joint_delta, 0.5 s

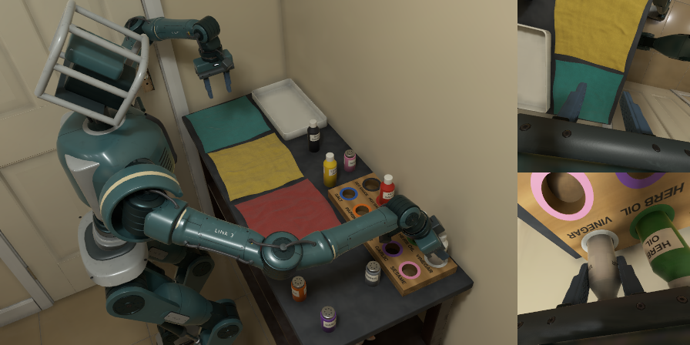R joints 69 41 -64 48 -119 56 -162, 693 -448 874, 53 -12 -84, 21 98 0, 39. L joints 107 61 -86 119 -74 102 -30, 373 246 1056, 1 -1 -100, -100 -1 -1, 50. Torso joints 369. Base. Camera 89 -1001 1897, 21 69 -69, 92 -38 -11

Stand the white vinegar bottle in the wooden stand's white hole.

R498498499497499495500497 B500500500
